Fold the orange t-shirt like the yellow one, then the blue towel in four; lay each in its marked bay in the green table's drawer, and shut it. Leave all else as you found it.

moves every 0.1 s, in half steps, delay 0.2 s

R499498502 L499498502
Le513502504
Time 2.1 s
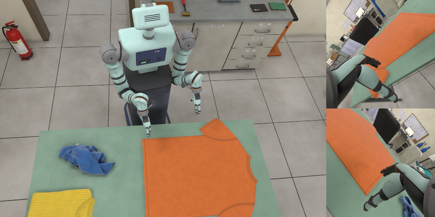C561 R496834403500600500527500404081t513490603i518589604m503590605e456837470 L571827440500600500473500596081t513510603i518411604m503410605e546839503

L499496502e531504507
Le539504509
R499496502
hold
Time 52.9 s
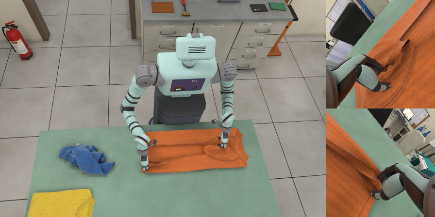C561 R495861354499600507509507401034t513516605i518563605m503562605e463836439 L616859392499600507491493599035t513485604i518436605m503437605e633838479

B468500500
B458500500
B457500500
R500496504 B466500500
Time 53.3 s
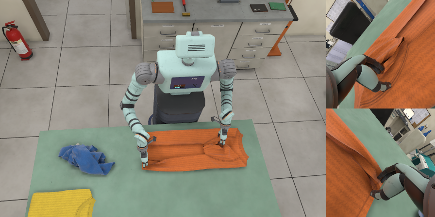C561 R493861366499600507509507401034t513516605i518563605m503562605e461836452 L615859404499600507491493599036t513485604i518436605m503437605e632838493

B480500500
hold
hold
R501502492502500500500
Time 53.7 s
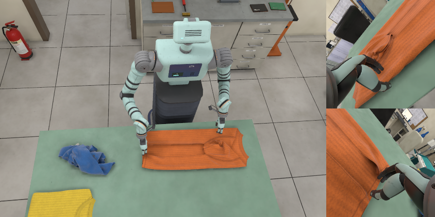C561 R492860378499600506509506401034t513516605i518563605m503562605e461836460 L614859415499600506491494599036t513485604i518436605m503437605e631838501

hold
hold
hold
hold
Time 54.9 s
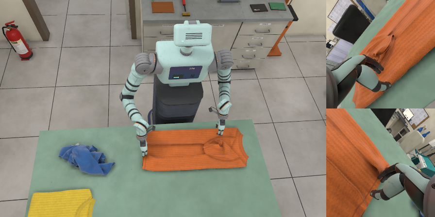C561 R492859377499600505511505401034t513516605i518562605m503562605e460836461 L614858413499600505491495599032t513482604i518438605m503437605e631839500

R499474506494494499500 L496478480494500499500t500501500i500501500m500501500
R499476508494494499500 L494482477494500499500t500498500i500504500m500504500
R499480508496492500500 L494488475494500499500t500499501
R499484508498492498500 L495494469i500504501m500504501
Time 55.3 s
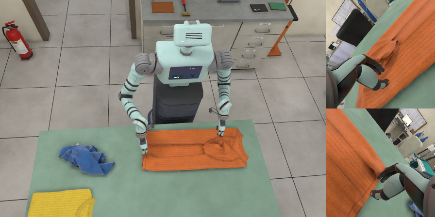C561 R492854378499600501516501401034t513516605i518562605m503562605e458835462 L613854408500600501491499600024t513478604i518442605m503441605e630840495

R499488508498490498500 L495496465t500497500i500504500m500504500
R499492508498490500500 L494496461t500497500i500505500m500505500
R499492508500490500500 L494496461t500497500i500505500m500505500
R501492508500488500500 L495498463t500497500i500505500m500505500
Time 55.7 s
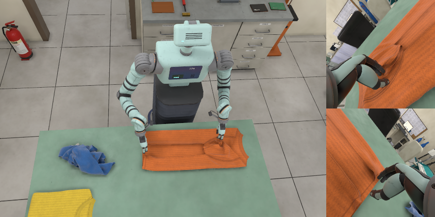C561 R492852379500600500523500403034t513516605i518562605m503562605e455834463 L611853400500600500491500600016t513475604i518447605m503446605e629840487

R503492510500488500500 L497498466t500497500i500504500m500505500
R503490510500488500500 L499498470t500496500i500505500m500505500
R501492510500488500500 L498510474i500506500m500505500
R503492510500486500500 L500520480t499496500i500506500m500505500
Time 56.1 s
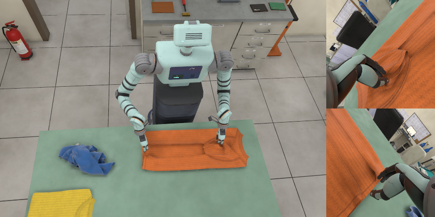C561 R492850381500600500532500405034t513516605i518562605m503562605e452833463 L611854392500600500491500600007t513471604i518453606m503452605e628840479

R505492511500486500500 L501522490t499496500m500505500
R505492511500486500500 L502522498t500496500
R505492511500486500500 L502520502t500496500i500505498m500505500
R505492513500486500500t500501500i500499500 L503516506t500495500m500505500
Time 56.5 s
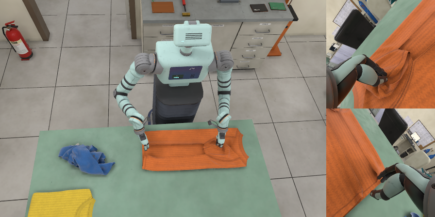C561 R493849382500600500542500409034t513516605i518562605m503562605e450831463 L611859388500600500491500600000t512468604i518458605m503458605e629840478

R507492513500486500500 L507508511t500494500i500503499
R509494511500486498500 L511500513t501493499
R509494511500486498500 L515498515t501490498i500503499m500502499
R507494511500486500500m500499500 L516498518t503479491i498513494m501507496
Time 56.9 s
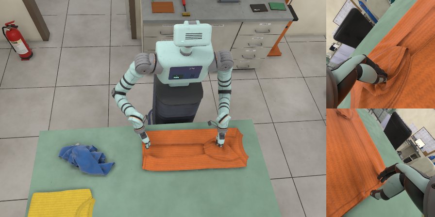C561 R495848385500600500551500414033t513517605i518562605m503562605e447830463 L612861390500600500491500600000t512467606i518460605m503461606e630840481

R509494513500486500500 L516498520t505466481i496522487m502512492
R511494513500486500500 L516496522t507461474i495526483m502515490
R511494513500484500500 L516496526
R511494511500484500500e498498496 L515496530t507466477m502514491
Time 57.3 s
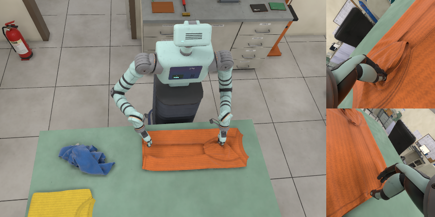C561 R497848387500600500560500420032t513517605i518562605m503562605e445828463 L615861394500600500491500600000t511460604i518463604m503461606e632839485

R511494511500486500500e500500496 L511496533
R513494513500486500500e498498496 L509496537
R513494513500486500500 L507496537i496522485
R513496511500486500500t500501500 L503494534
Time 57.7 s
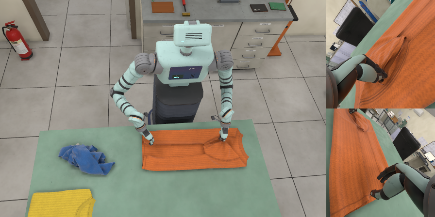C561 R499847389500600500569500428032t513517605i518562605m503561605e445828462 L618861401500600500491500600000t511459603i518463604m503461606e634838493

R513496511500488500500 L500484524500510500500e521488516
R513496511500488500500 L497470512500522500500t507468478
R513496511500486500500 L493468505500522500500t505476486i497515491m501509494
R515496511502486500500 L492468499500520500500t503491496i499504498m501502497
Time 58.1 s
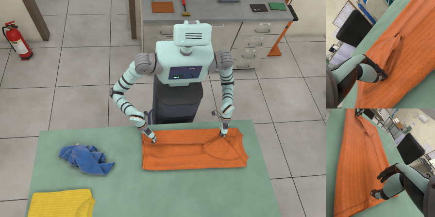C561 R502847392500600499576500435031t513518605i518562605m503561605e444827462 L618858406500600500499500600000t511459603i518463604m503461606e639836497

R513496509502488500500 L489470493500516500500t502508501i500491502m500492500
R513496509500490498500 L487474491502512500500t501504501i500495501m500497499
R513496511500490498500i500499500 L485476487500512500500t501510501i500493500m500493500
R513496511500488500500 L483478484500512500500t501506501i500497500m500496500
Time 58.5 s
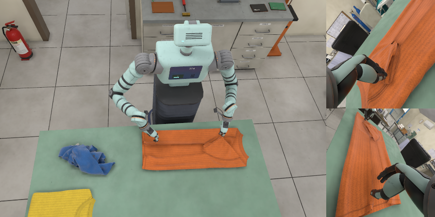C561 R505847394500600500582500443031t513518605i518562605m503561605e444827460 L616852405500600500512500599000t511461603i518457605m504457605e642835492

R513496511500488500500 L482482480500510500500t501510501i500493500m500493500
R511496509500490500500 L480482478500510502500t501504500i499497500m500497500
R511496509500492500500 L480484476500510502500t500505500i499495500m500495500
R511496509500492500500 L480488476500508500500
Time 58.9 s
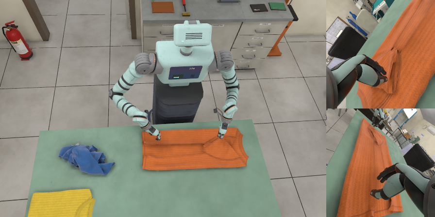C561 R508846396500600500587500450031t513518605i518561605m503561605e444826459 L611848400500600500520500598006t512470604i518451605m504451605e643834484

R511496509500492500500e508506499 L480490476500508500500t500503500i500497500
R511498509500492500500t500501500e508506499 L482492476500508500500t500503500i500498500m500498500
R509498507500494500500m500499500 L484494478498506500500
R507496507500494500500 L486496483498504500500
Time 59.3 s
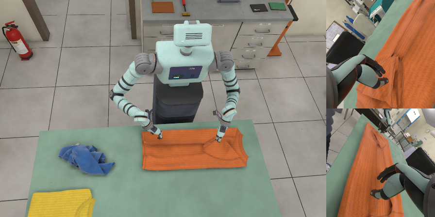C561 R511846397500600500590500456031t513518605i518561605m503561605e445827458 L607846394500600501527499596013t512473604i517448605m504448605e642834476

R506496505 L491496489
L496496498500502502500
hold
L502498502500500500500
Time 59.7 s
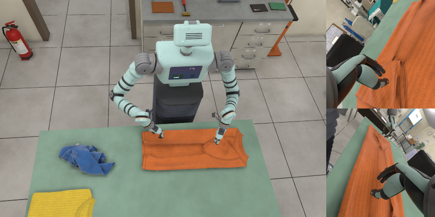C561 R512846398500600500591500458030t513518605i518561605m503561605e445827457 L605846391500600500529500596015t512475604i517447605m504447605e642834473

L502498502
R500498502
R500498504
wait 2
R500498502
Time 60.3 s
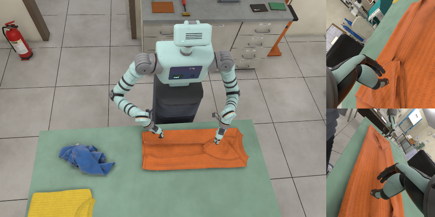C561 R512846398500600500591500458030t513518605i518561605m503561605e445827457 L605846391500600500529500596015t512475604i517447605m504447605e642834473

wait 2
B501496500
B505484500
B510470499
B513459499
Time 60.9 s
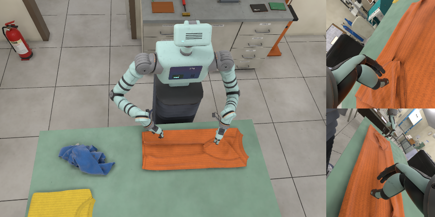C561 R511846398499600500591501458030t513518605i518561605m503561605e442827456 L605846391499600500529500596015t512475604i517447605m504447605e639834471

B515454499
R494500499500500498500 B514457499
B511466500
B507481500
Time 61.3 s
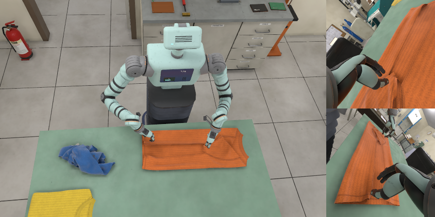C561 R491847390500600500591500458030t513518605i518561605m503561605e424827449 L585846383500600500529500596015t512475604i517447605m504447605e620834463

hold
hold
hold
hold
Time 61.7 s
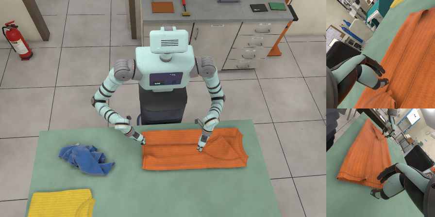C561 R486846387500600500591500458030t513518605i518561605m503561605e420827446 L579846380500600500529500596015t512475604i517447605m504447605e616834462

hold
hold
hold
hold
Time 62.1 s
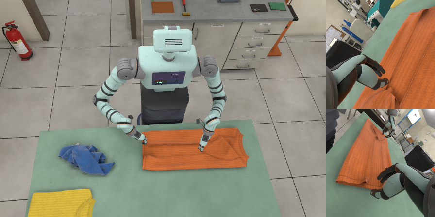C561 R486847387500600500591500458030t513518605i518561605m503561605e420827447 L579846380500600500529500596015t512475604i517447605m504447605e616834461

hold
hold
R501498506500498500500 L484498495500506500500i500499500m500499500
R503498510500496500500 L467498489500512500500t500501500i500498500m500498500
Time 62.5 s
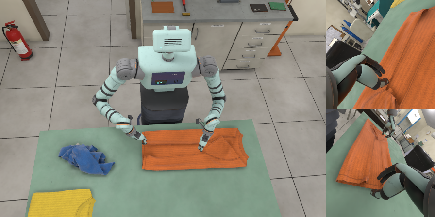C561 R486846387500600500591500458030t513518605i518561605m503561605e420827447 L579846380500600500529500596015t512475604i517447605m504447605e616834461

R505498512500496500500 L459496486500514500500
R507498515500494500500 L455496486500516500500t500502500i500498500
R509498517500494500500 L449496483498518500500
R509500517500494500500t500499500 L445498481498520500500t500502500i500498500m500498500
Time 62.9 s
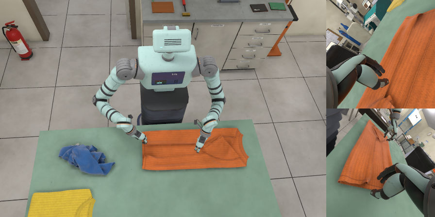C561 R487846389500600500592500460030t513518605i518561605m503561605e419827447 L572846377500600501538499593017t512475604i517446605m504445605e613834455

R507500517500492500500 L442498481500522500500
R509500517500492500500 L436496480500522502500t501502500i500498500m500498500
R509502517500492500500 L432496478500524502500e466494457
R509502517500492500500i500501500m500501500 L432498478500526500500t500503500i500498500m500498500e462494456
